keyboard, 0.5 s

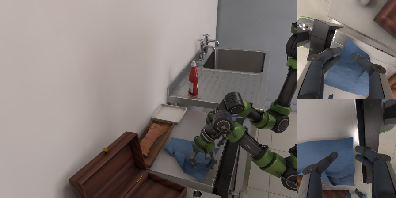R 278 793 1075, -2 100 0, 87 2 -49, 41, tips 0 -29 145, 12 28 146, -12 28 146. L 194 798 901, 1 100 1, -100 1 8, 23, tips 0 20 145, 12 -19 146, -12 -19 146. Base. Camera 856, -2 46 89, 100 5 0

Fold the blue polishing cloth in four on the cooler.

R> d1 f6 s1 l1 x2 thumb 0 2 0 index 0 -2 0 middle 0 -3 0 L> f5
